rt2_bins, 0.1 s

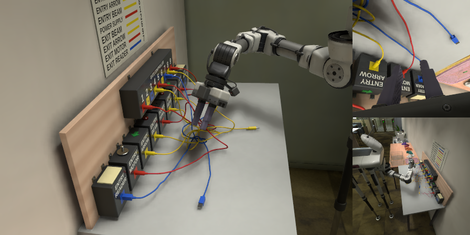R 680 194 155, 32 42 -85, -80 60 0, 28. Base. Camera 516 1052 643, 24 -85 -47, -97 -23 -8

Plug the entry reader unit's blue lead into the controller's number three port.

0 124 147 120 128 127 147 190 128 128 128
